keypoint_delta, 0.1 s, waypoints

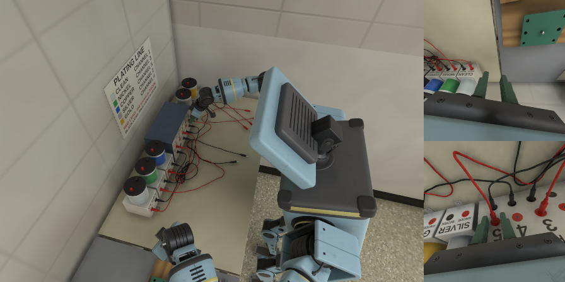R -107 1011 1005, -41 90 11, -26 -1 -97, 26. L -160 888 286, -35 90 25, -58 0 -82, 26. Base. Camera 1109, 1 77 64, 100 -1 0

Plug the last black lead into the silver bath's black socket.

R549468485489500486504500483 L500500500500500500499500501 B500500500
